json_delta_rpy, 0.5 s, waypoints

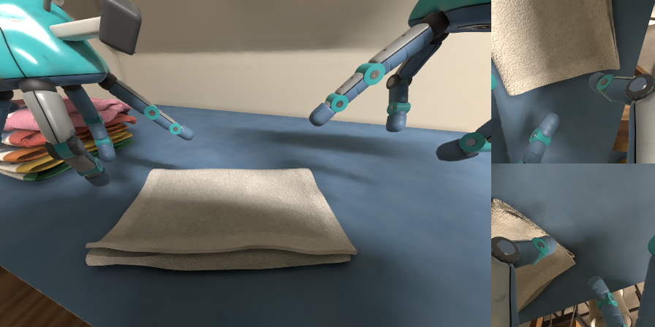R 327 -138 133, 1 1 -100, -100 -6 -1, 44, tips 0 -29 123, 92 0 112, 0 29 123, -96 0 108. L 302 177 97, -1 -6 -100, -80 -59 5, 42, tips 0 28 123, 93 0 111, 0 -27 123, -92 0 112. Base. Head 6 31. Camera 167 9 187, 85 9 -52, 10 -99 0

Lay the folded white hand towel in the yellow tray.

{"right": {"position": {"x": -5.7, "y": -40.1, "z": 15.8}, "rotation": {"roll": -0.4, "pitch": 0.0, "yaw": -3.0}, "index": {"index_x": 3.4, "index_y": 0.0, "index_z": -3.3}, "middle": {"middle_x": 0.0, "middle_y": 0.3, "middle_z": 0.2}, "ring": {"ring_x": 0.5, "ring_y": 0.0, "ring_z": 0.3}}, "left": {"position": {"x": 7.4, "y": 1.7, "z": -4.9}, "rotation": {"roll": -2.1, "pitch": 0.9, "yaw": 20.7}, "thumb": {"thumb_x": 0.0, "thumb_y": 0.5, "thumb_z": 0.2}, "index": {"index_x": 3.7, "index_y": 0.0, "index_z": -3.6}, "middle": {"middle_x": 0.0, "middle_y": -0.7, "middle_z": 0.3}, "ring": {"ring_x": -3.5, "ring_y": 0.0, "ring_z": -3.7}}}
